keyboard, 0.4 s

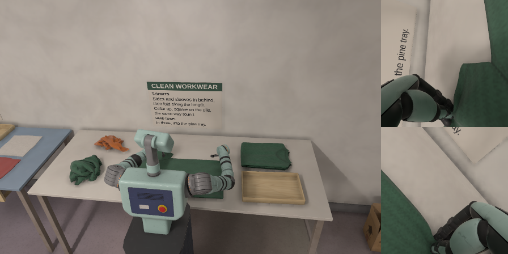R 149 1435 1691, 0 100 0, 16 0 99, 0, tips 12 30 105, 18 41 105, 3 40 106. L -287 1434 1852, -31 87 38, -72 4 -69, 0, tips 12 -41 104, 19 -44 106, 4 -34 103. Base. Camera 1449, -3 55 83, 100 6 0

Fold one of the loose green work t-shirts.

R> thumb 0 1 0 index 0 -1 -1 middle 0 0 -1 L> thumb -1 3 3 index 1 -2 2
